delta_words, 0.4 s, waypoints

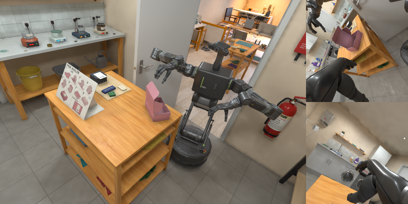R 116 592 1040, -45 76 -47, -58 -65 -49, 74, tips 15 2 125, 24 91 126, 7 91 125, -10 40 66, -21 39 60. L 554 785 924, -13 97 -22, 90 2 -44, 96, tips 15 12 123, 21 -105 124, 4 -106 125, -12 -107 122, -28 -103 103. Base. Camera 1807, 7 60 79, 99 -11 0

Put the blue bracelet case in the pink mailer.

R left 128 down 57 away 95 tipaway 4 cw 22 tipright 12t500501500i500500500m500500500r500500500l500500500 L right 0 close 1t500500500i500500500m500500500r500500500l500499500 B500500500
